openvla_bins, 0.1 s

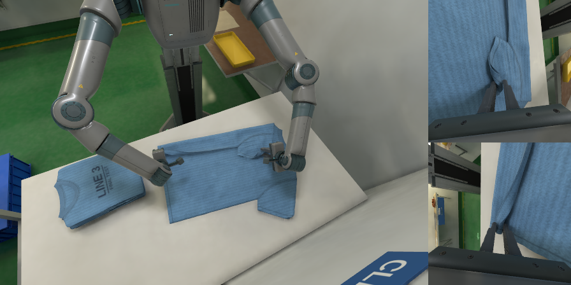R -262 57 978, -22 -25 94, 16 94 29, 20. L 259 49 1008, -20 -11 97, -19 -97 -15, 20. Base. Camera 921, 5 -49 -87

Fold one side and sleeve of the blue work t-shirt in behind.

127 126 127 128 128 128 55 127 127 128 128 128 128 56 128 128 128
